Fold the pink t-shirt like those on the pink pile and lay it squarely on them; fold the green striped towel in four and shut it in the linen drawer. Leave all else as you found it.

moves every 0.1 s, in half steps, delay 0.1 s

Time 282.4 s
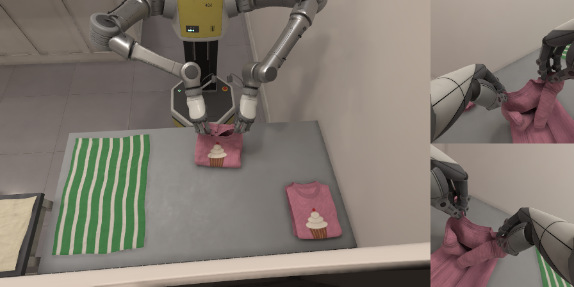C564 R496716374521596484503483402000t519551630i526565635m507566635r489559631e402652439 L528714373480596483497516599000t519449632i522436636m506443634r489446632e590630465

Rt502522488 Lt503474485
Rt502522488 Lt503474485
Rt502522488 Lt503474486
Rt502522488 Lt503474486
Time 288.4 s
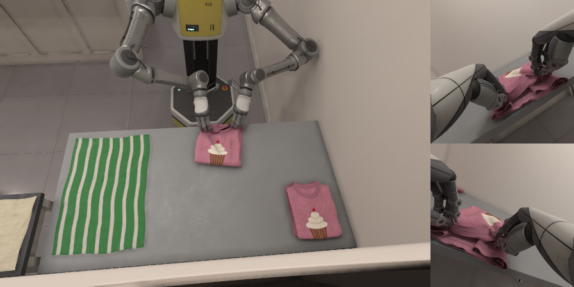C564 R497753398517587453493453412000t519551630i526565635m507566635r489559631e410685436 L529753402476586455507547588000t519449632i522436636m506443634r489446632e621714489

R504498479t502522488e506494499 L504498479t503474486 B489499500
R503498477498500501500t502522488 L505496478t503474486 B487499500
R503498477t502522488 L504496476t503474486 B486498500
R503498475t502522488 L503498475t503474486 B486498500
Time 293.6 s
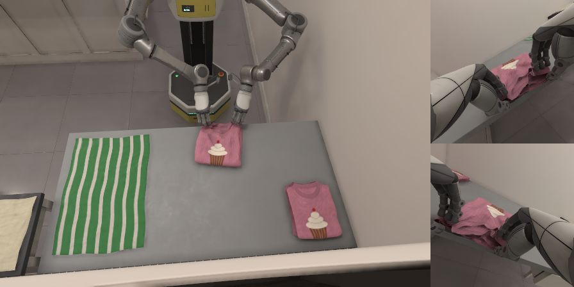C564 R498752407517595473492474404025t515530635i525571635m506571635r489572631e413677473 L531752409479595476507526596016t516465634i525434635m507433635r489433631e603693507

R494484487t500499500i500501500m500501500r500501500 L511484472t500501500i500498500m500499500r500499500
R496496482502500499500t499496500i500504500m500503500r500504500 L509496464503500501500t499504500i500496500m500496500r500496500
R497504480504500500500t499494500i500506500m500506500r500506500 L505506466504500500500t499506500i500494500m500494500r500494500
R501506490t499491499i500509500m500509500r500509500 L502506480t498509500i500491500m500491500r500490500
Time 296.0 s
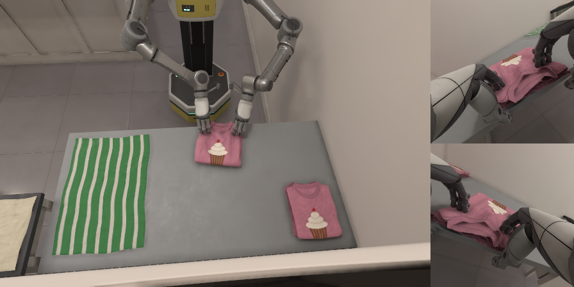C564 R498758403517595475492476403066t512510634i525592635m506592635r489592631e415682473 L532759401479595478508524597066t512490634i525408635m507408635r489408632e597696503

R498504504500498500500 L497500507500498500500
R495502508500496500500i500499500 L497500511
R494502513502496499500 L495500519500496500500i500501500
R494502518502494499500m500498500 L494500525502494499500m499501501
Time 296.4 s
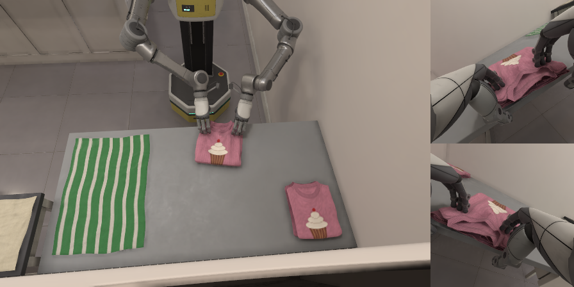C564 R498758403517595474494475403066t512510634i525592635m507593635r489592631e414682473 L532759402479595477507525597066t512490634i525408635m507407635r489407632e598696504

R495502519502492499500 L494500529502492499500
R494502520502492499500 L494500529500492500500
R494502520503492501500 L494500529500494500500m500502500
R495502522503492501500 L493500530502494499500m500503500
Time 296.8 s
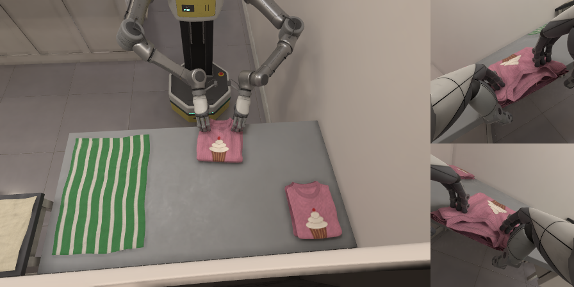C564 R497759407519595475498475403066t512510634i525592635m507593635r489593631e411682473 L531759407481595476501525597067t512490634i525408635m506407636r489407632e600697506

R495502519502494499500m500497500 L493500527502492499500
R494502518502494499500i499498501e491496501 L495500526i500501500
R494502513 L496500521500494500500
R496502512501496502500r500499499 L498500515m500502499
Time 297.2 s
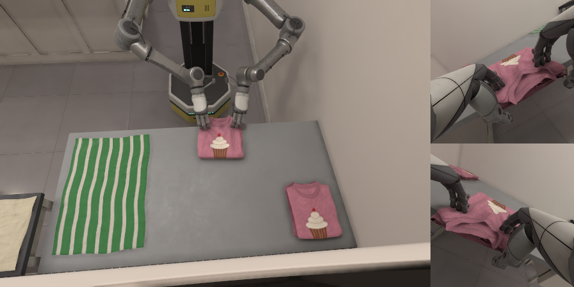C564 R496759410520595476503475403066t512510634i525592636m507592635r489593631e408681474 L530759413482595475497525597066t512490634i525408635m506408636r489407632e602698508

Rm499497500 L496498509
R498502504502498499500 Li499501500
R498502504i500499499 Lm500502500
Rr500500501
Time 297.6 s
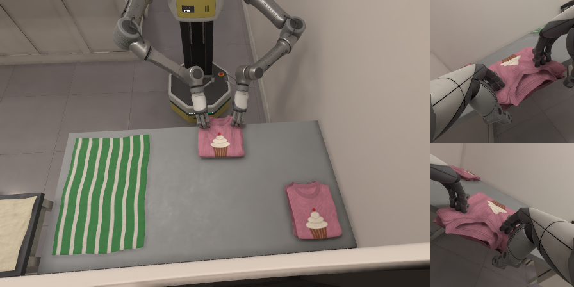C564 R496758411520595476504475403065t512510634i524591636m506592635r489592631e407681474 L530759414482595475496525597065t512490634i525409635m506409635r489407632e603699508

Li500501500
Ri500499500
hold
hold
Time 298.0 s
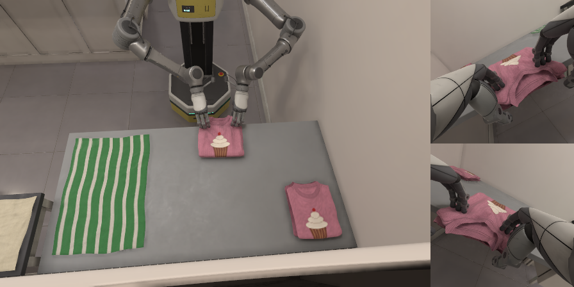C564 R496759411521595476504475403066t512510634i525592635m506592635r489592631e407681474 L530759414482595475496525597065t512490634i524409635m506409635r489407632e603699508

Li501500500m500501500
Rm500498500
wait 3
Ri501499500
Lm500500501
Rm501498500
hold
L498500501i500499500
Ri499499500m500498500
R498500501498500501500t500498500i499501500m499500500r500503500 L498498501t500502500i499497500m499498500r500498500
R498494504493500500500i499502500 L498492504493500500500
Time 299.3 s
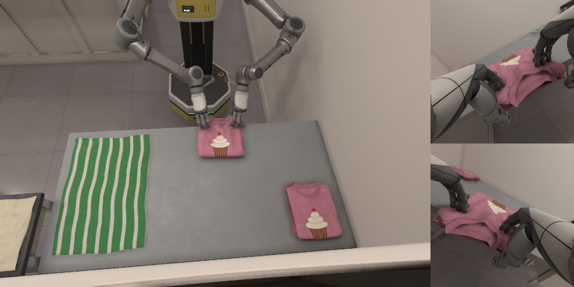C564 R496758411521595476504475403065t512510634i525591635m507592635r489592632e407681474 L530759414482595475496525597066t512490634i525408635m507408636r489407632e603699508

R497490507486500499500m499501500 L497486507483500499500t500503499i500497500m500496499r500497500
R496492509477500500500t500497500i500504500m500504500r500503500 L497492511476500498500t500503500i500497500m500495499r500497500
R499498510476500498500 L497498511476500498500m501497500
R499502505485500498500 L497500507484500500500i500499500e500560523
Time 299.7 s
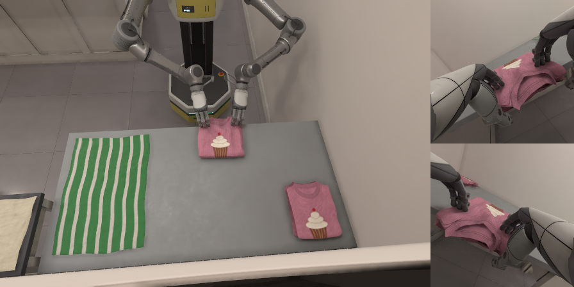C564 R496757412520591465504463407071t511507634i525595635m506594635r489596632e406683474 L530757415483592463496536593074t511494634i525404635m506404635r489404632e604701511

R498500501 Le492578526
R498498501m500501500 Lm500501500e486586527
Le481586526
Le473586526
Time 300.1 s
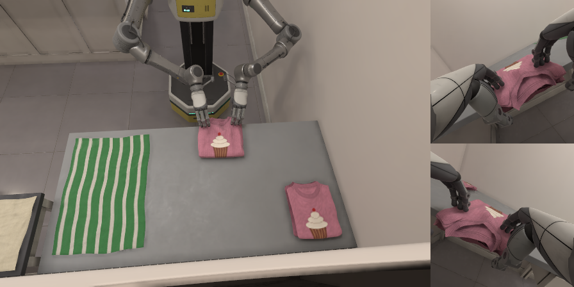C564 R496758412521590461504459409074t511506634i525596635m506596635r489597632e405686474 L530757415483590459496541591075t511494634i525404635m507404635r489403632e604715516

Le465588526
Lt500501500i500499500m500499500r500499500e457588526
R498506501491500501500t500497500i500503500m500503500r500502500 L499504503490500499500t500502500i500498500m500497500r500497500e462578530
R498516501477500500500t500499500i500501500m500501500r500500499e508536502 L493510504477500500500t500501500i500499500m500499500r500499500e442608552
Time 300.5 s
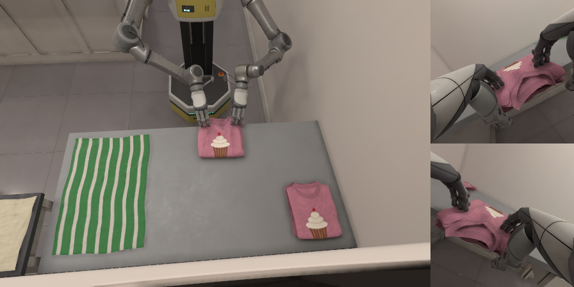C564 R496757412521590461504459409074t511506634i525596635m506596635r489597632e405686474 L530757415482590459496541591075t511495634i525403635m507403635r488403632e598732522

R498520504471500499500t499497500i500503500m500503500r500503500e509546504 L481504500469502500500t499504500i500496500m500496500r500496500e376658573
R500514504476500498500t499497500i500503500m500503500r500504500 L493508500473500498500e309678586
R498510501478500499500m500503500 L508516502477496497500e343622572
R499510498478500499500 L511520503477496497500t500502500i500498500m500497500r500498500e424556549
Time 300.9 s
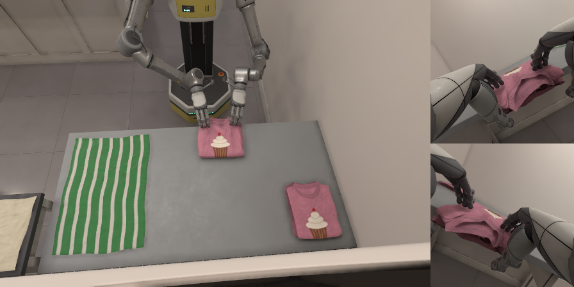C564 R496760411521581446504444417082t511502634i525600635m506600635r488601631e407693475 L529759414482582445497556583083t510499634i525399635m507399635r488399632e576759535

R500512493473500498500t500497500i500503500m500503500r500503500 L503514493471498499500t500503500i500497500m500497500r500497500e472524531
R502512487470500497500m500503500 L499512487468500498500e480518521
R499512479473500498500 L496510479471500499500i500499500
R499506472478500499500 L497504472477500500500
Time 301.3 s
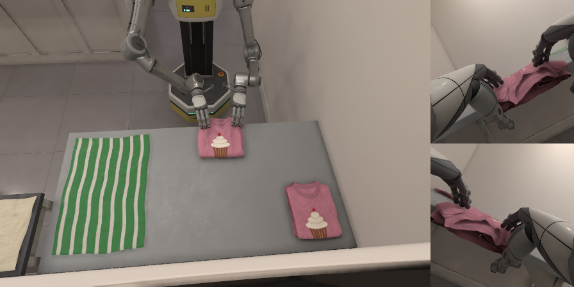C564 R496763408522570432503430429088t510499634i525603635m506603635r488604631e409701476 L530762411484570430497570571089t510502634i525396636m507396635r488396632e566768544

R498502466486500499500 L498502466486500499500
R501498467t500501500i500498500m500498500r500498500 L501498467493500500500i500502500m500502500r500501500
R501492474497500499500t500503500m500499500r500495500 L499492475i500501500m499500500r500502500
R500488484t500510501i500494501m500497500r500494500e508492498 L500488484t500493501i500504501m500502500r500506500
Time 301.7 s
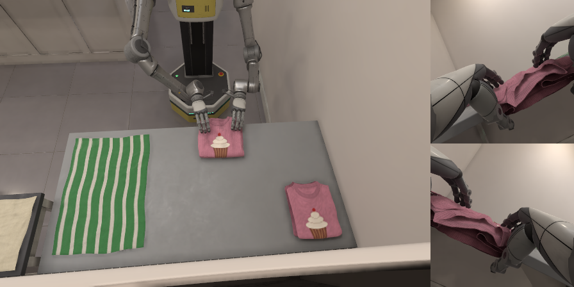C564 R496763401522564426503424435087t510499634i525602635m506603635r488603631e412705477 L530762404484563424498576565088t510502634i525398636m507397635r488396632e565767540

R499484494t500502500i500497500m500497500r500498500 L498482492t500500499i500501500r500501500
R499480498503500501500t500503500i500496500m500495500r500498500 L499482498503500501500t500498500i500503500m500505500r500502500
R499482503504500500500i500497499m500495500r500497500 L499482503504500500500t500499499m500505500r500504500
R498480504504500500500t500502500i500496500m500495500r500495500 L500482504504500500500t501495500i500504500m500505500r500504500
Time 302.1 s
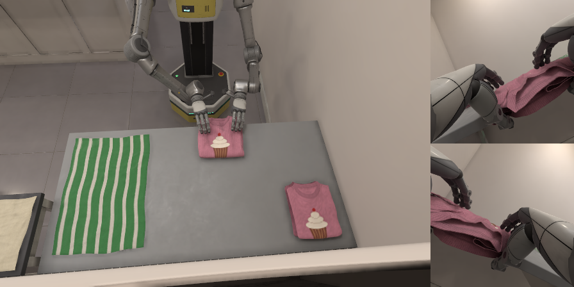C564 R496760399522564427503424435077t511504634i525597636m506598635r489598631e413703476 L530760403484564425497576565083t510500634i525400636m506400635r488400632e566765538

R498478504504500500500t500498500i500495500m500495500r500495500 L499482505504500500500t501492500m500505500r500504500
R499476505504500500500t500507500i500495500m500498500r500494500 L499484505505500501500t501495500i500503500m500505500r500504500
R500484504t500508500 L498488504t501496500i500503500m500504500r500504500
Rt500509500i500497500m500499500r500496500 Lt500497500i500503500r500503500
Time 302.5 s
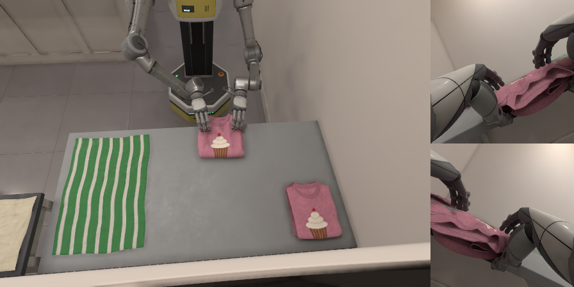C564 R496757400522566429503426432070t511506634i525591635m506593635r489591631e411700476 L530757403484567427497573568071t512493634i525404636m506407635r489405632e566765537

R498498501t500507500i500497500m500497500r500496500 Li500503500
Rt500507500i500496500r500496500 Lt500494500m500502500r500504500
R498496501500500500500t500507500m500497500r500497500 Lt500489500i500504500m500504500r500505500
Rt500502500i500504500m500501500r500505500 Lt500501500i500501500m500500499r500499500
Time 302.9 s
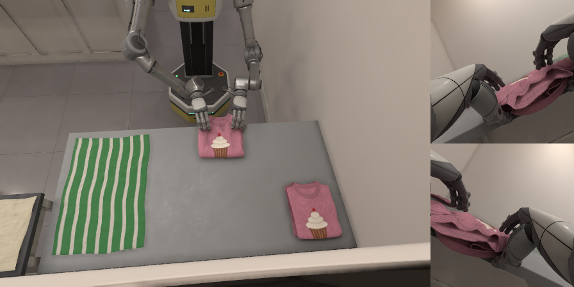C564 R496757400522567429503427432064t512509634i525587635m506591635r489587631e410700475 L530757403484567428497573568064t512489634i525408636m506409635r489409632e566765536

Rm500501500 L501496502t500502500m500498500
L503496501t500503500r500497500
hold
Rt501503499
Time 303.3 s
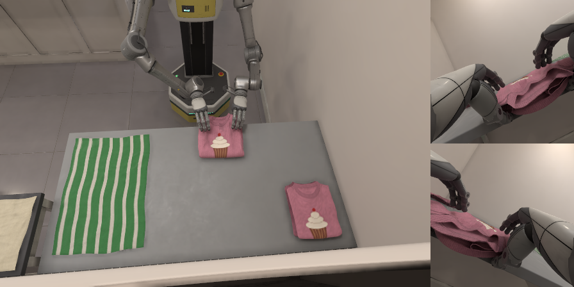C564 R496756400522567429503427432067t512508634i525591635m506591635r489592631e410699475 L530756403484567428497573568066t512490634i525409636m506408635r489408632e566765536

hold
Ri500499500
R498496501t500503500r500497500 L499494503t501496500i500503500m500504500r500504500
R498490501503500501500t501509501i500496500m500498500r500494500e499486498 L498490504502500499500t500495500i500502500m500502500r500506500
R498486501504500500500t501510501i500495500m500497500r500494500e501482497 L499486503504500500500t501486499i500507499m500504499
R499484503504500500500t501510500 L498484501504500500500t500492500i500504500r500504500
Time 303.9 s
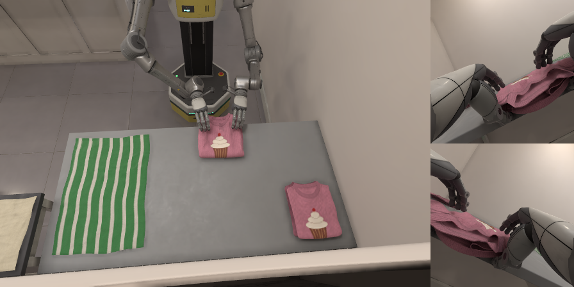C564 R496756400522567430503427431065t512509633i525590635m506591635r489589631e410699475 L530756404484567428497573569062t512488634i525410636m506410636r489411632e566765536

R500486500504500500500t501509500m500498500r500498500 L500486500504500500500t500493500i500504500m500503500r500504500
R500488496505500501500t501509500i500498500m500498500r500498500 L498488497504500500500t500493499i500503500m500504500r500505500e508490483
R499490494505500501500t500509500i500497500m500497500r500497500 L499492494504500500500t500494499i500504499m500504500r500505500e512488481
R499494491t500508499i500497500r500497500 L499492494504500500500t500493499m500503500e507488481
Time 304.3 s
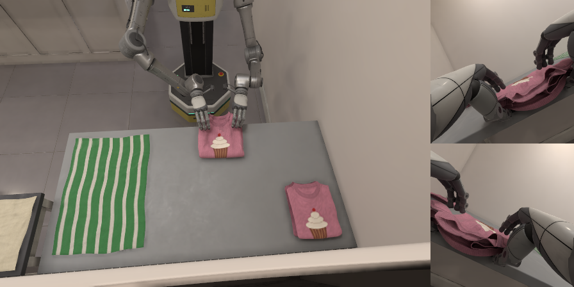C564 R496754400522570432503430429056t513515634i525586635m506588635r489585631e409695475 L530754404484570430497570571052t513483634i524416635m506414635r489417632e567763535

R499496491504500500500t501509499i500497500m500498500r500497500 L499494494504500500500t500492499i500502500m500502500r500503500e506488482
R498498492t501510499m500498500 L499498494504500500500t501491499m500502500e509486485
R499502494502500499500t501511499 L500502496t500494499i500503500m500503500r500503500e510488489
R498504497500500500500t501511500r500499500 L500502500t500494500i500504500m500504500r500503500
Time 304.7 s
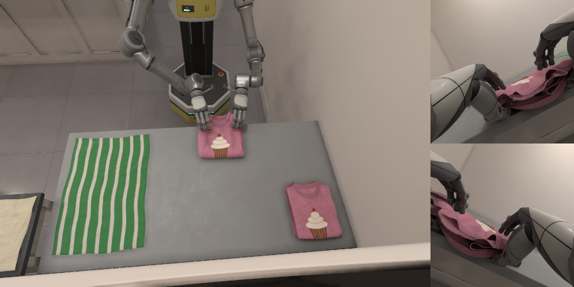C564 R496753400522573435503433426055t512512634i525582635m506585635r489581631e409694475 L530753402484573433497567574042t514477633i524419635m506418635r489421632e569761532

R498506497t501512500i500499500m500499500 L498504504501500502500t500501501i500502500m500502500r500504500
R499506498t501511500r500499500 L498506504t500499501i500503500m500504500r500506500
R497508499t501511499i500498500m500498500r500499500 L498504504500500500500t501496501i500506501m500507501r500508500
R498510501t501511499r500498500 L499506505
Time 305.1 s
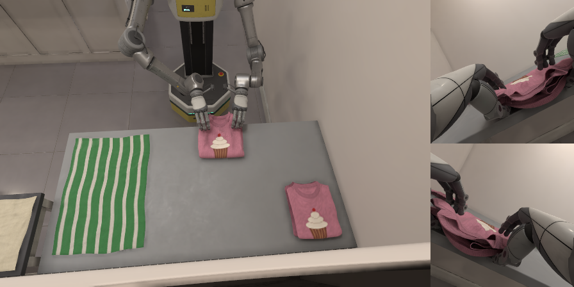C564 R496754400522574436503434425051t513515634i525581635m506584635r489580631e409694475 L530754403484573434497567574036t514474634i524422635m506421635r489426632e569761532

R498510501t501510499i500498500m500498500r500498500 L499504505r500506500
R500508500t501510499i500498500m500498500r500498500 L499504505t501496500i500505500m500505500r500506500
Rt501509499r500498500 Lt501496500i500507500m500506500r500506500
R499506498t501509499i500498499m500498499r500498500 Lt501495500i500507500m500506500r500506500
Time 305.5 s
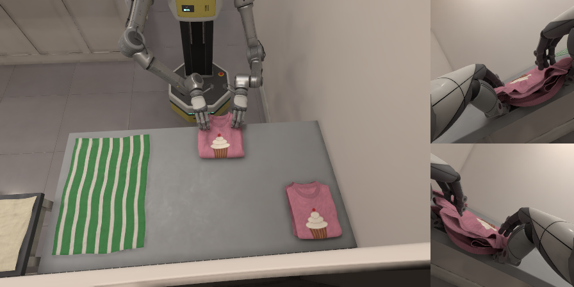C564 R496755401522574436503434425045t513519634i525579635m506581635r489578631e409694475 L530755403484573433497567574024t515469634i524429636m506429636r489434632e569761533

Rm500498500r500498500 Lt501495500i500507500m500506500r500506499
Rt501508499i500499500 Lt501495500i500507499m500506499r500506499
Rt500508499 Lt501495500i500507499m500506499r500506500
Rt501508500 Lt501495500i500507500m500506500r500505500
